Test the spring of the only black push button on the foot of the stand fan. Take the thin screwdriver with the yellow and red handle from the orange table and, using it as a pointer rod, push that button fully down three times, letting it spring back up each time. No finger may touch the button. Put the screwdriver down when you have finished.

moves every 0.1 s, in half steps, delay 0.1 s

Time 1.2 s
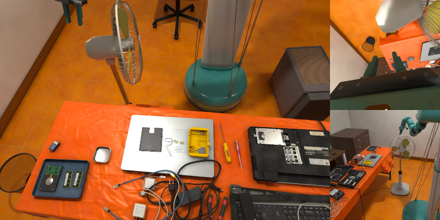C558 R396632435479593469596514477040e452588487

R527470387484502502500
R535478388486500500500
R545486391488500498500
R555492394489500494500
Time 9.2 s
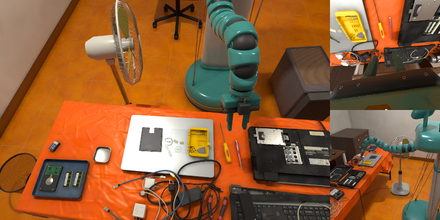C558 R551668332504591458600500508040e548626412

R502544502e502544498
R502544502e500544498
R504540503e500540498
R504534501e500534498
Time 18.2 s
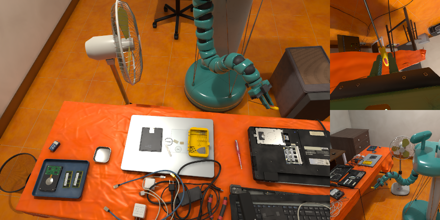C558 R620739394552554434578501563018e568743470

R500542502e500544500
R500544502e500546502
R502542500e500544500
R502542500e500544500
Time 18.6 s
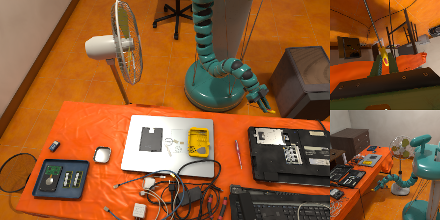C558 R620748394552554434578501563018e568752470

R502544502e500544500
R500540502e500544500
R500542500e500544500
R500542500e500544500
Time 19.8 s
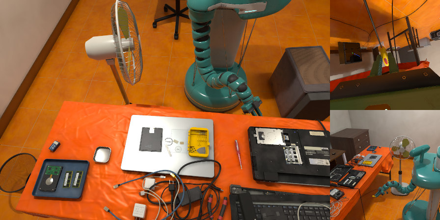C558 R620775395552554434578501563018e568779470

R500514500e500518498
hold
hold
hold
hold
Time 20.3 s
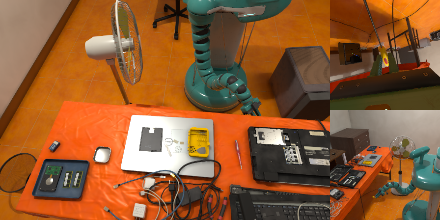C558 R620776394552554434578501563018e568781470

R481518504496502497500
R457538504490502497500
R437560506484504496500
R427570506481506493500
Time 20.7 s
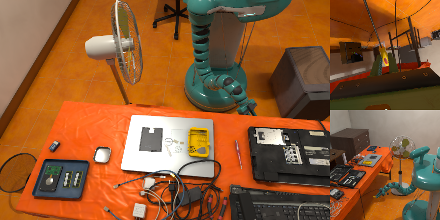C558 R613783395552549431579503561018e561789476

R422578508477510491500
R422580508475512491500e404566582
R422582510475514491500e404558580
R418578511475514491500
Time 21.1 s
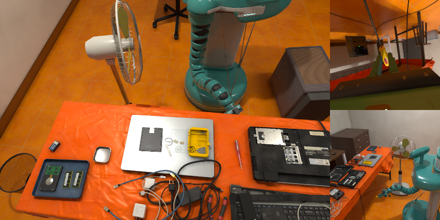C558 R596800396549535420584507554018e542802492

R414572511475516491500
R410570510477518491500
R406558509477518493500
R398556510478520495500
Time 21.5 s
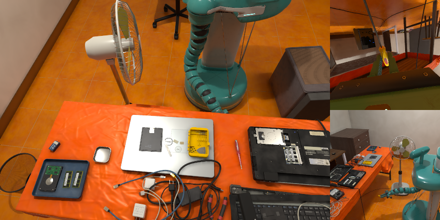C558 R575816398540516410590509542018e529809506

R394544510476520495500
R390540509478520495500
R386530509480522495500
R384524508480522495500
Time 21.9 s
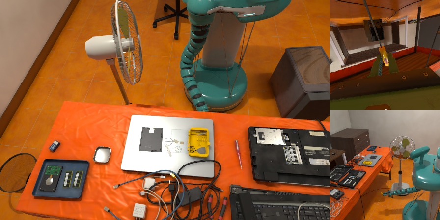C558 R552823400528502404596511528018e519813514

R382520508482522496500
R382514508482524498500
R380512510484524498500
R382506510484524496500
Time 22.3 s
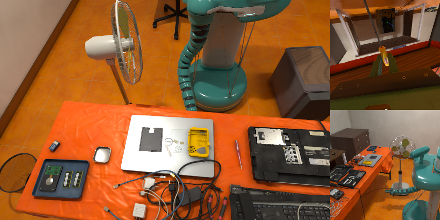C558 R527826402513490401599511512018e513815517

R380506510487526494500
R382506510487526494500
R379510514489526494500
R381508516489526492500
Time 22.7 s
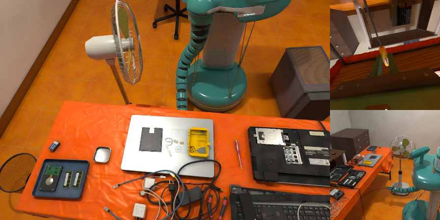C558 R501829404496481402600507494018e509816517

R380512520491528491500
R382516522493530491500
R383524529497530490500
R387526531500530488500
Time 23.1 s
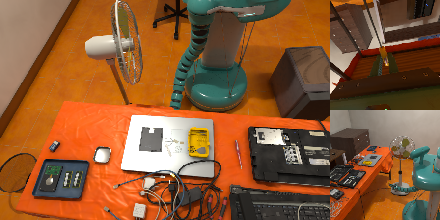C558 R480832409478478405597501477018e508818516

R388532537502530488500
R393534544503528490500
R398538555509526493500
R405536560511524495500
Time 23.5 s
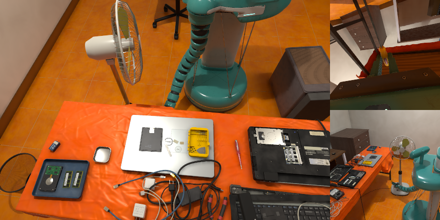C558 R457840418459483410591495459018e506819516

R422528554512520498500
R439520548512516500500
R459510535508510501500
R472506525506506501500
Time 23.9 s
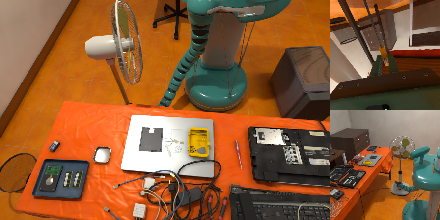C558 R443845428449490415586499449018e503818519

R486504512
hold
hold
hold
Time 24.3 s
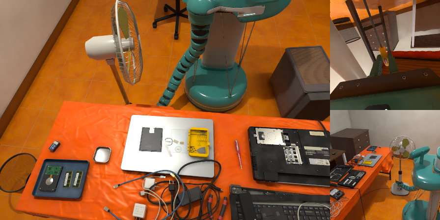C558 R442845429448491415585499448018e503818520

hold
hold
hold
R500496498
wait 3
R500508502
R499518504
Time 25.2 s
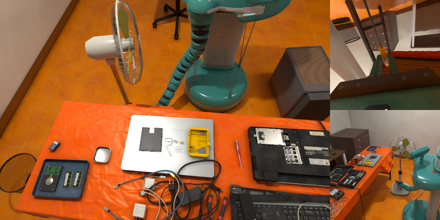C558 R442845429448491415585499448018e502818519

R500522502
R500516498
R500516500
R502516500
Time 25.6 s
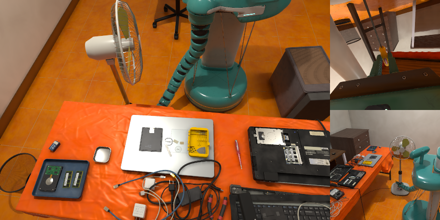C558 R442850429448491415585499448018e503819515

R502512502
hold
R502504502
hold
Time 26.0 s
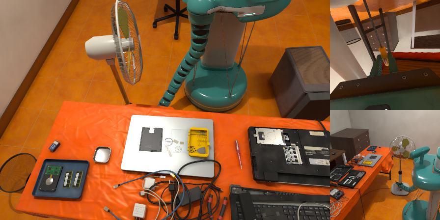C558 R442851430448491415585500448018e504819514

hold
R500492500
R498480500
R498474500
R500480502
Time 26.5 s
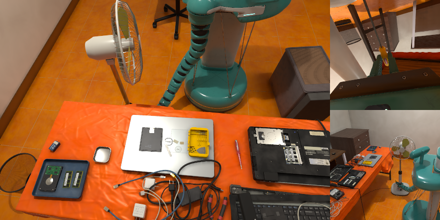C558 R441849429447492415585499447018e503818517

R502494500
R500510500
R502520500
R504522503
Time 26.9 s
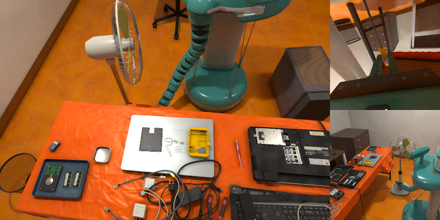C558 R441849429448491415585499448018e503819515

R502516502
hold
hold
R502502502
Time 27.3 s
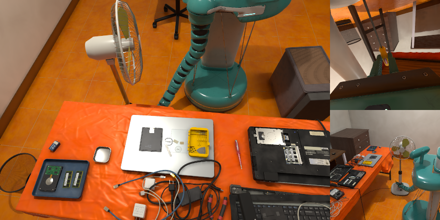C558 R442852430448491415585499448018e503819513

R502492500
R500480500
R500472500
R500478502
R500494500
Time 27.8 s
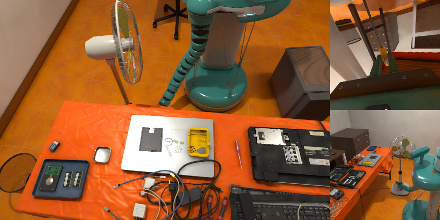C558 R442848429448492415585499448018e503818518

R500512500
R502522500
R504522501
R502514502
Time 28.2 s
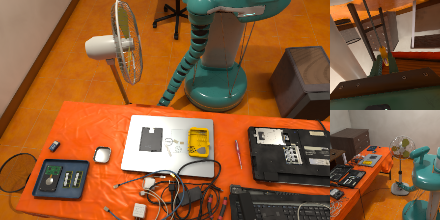C558 R442851430448491415586499448018e503819514

hold
hold
R502492502
R504480501
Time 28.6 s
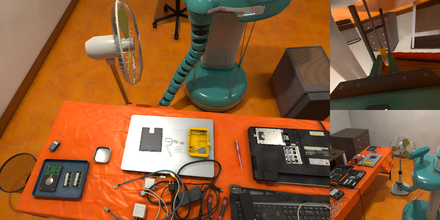C558 R442852430448491415585499448018e503819514

R519468491498496502500e492490529
R539468481497488504500e493490523
R567468465495480503500
R590472458495474503500
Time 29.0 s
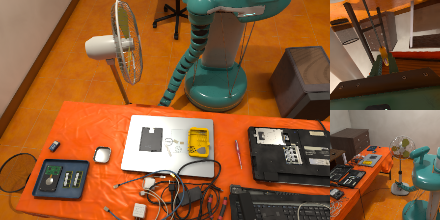C558 R447846427452490413588500452018e503818519

R607478452497468504500
R609482452502466502500
R613484453504466503500
R613488459508466503500
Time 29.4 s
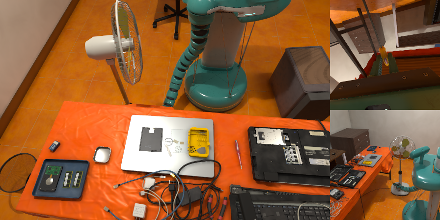C558 R469842417472489405596501471018e504817521

R616488463510464501500
R615490467512464502500
R617490469514464502500
R617490471516466502500
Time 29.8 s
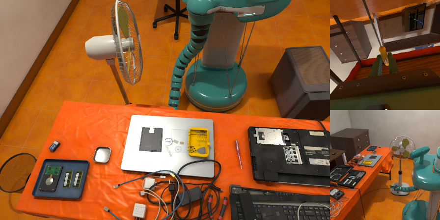C558 R493840410495496400600503495018e502813521

R618490478518466502500
R618490480518468502500
R616484481518470502500
R615480483518472500500
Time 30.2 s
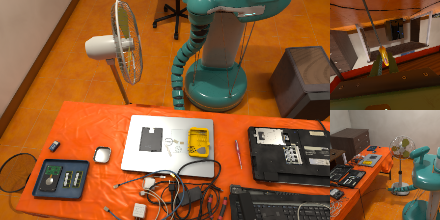C558 R517839405517508402598504517018e501809518

R615476487518472500500
R613470487518474500500
R611462489516478500500
R606458490516480500500
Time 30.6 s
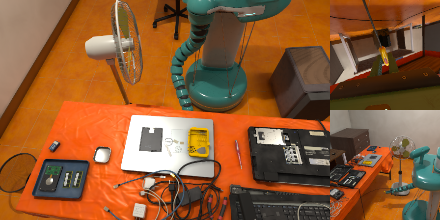C558 R540833403534520408594501535018e502803511

R606452492516482500500
R602448492518482500500
R600442491518484500500e518462444
R596442491518486500500e526468441
